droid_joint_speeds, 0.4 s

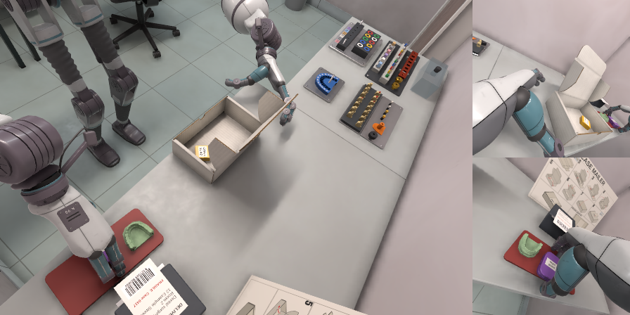R joints 36 52 -20 102 29 -70 33, 707 -478 878, 0 -12 -99, 98 -19 3, 84, tips 21 11 153, 30 125 155, 6 105 155. L joints 41 36 -36 93 91 -29 21, 732 54 902, -3 -92 -39, -100 5 -5, 119, tips 22 44 130, 30 -160 130, 5 -160 132. Torso joints 517. Base. Camera 926 -480 1498, -18 50 -85, 80 58 18

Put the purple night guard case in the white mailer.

[0.01, 0.01, 0.00, -0.01, 0.03, -0.02, -0.02, 0.37, 0.000, 0.008, 0.000, 0.000, 0.000, 0.000, 0.000, -0.015, 0.000, 0.00, 0.00, 0.00, 0.00, 0.00, 0.00, 0.00, 0.00, 0.000, 0.000, 0.000, 0.000, 0.000, 0.000, 0.000, 0.000, 0.000, 0.000, 0.000, 0.000, 0.000]
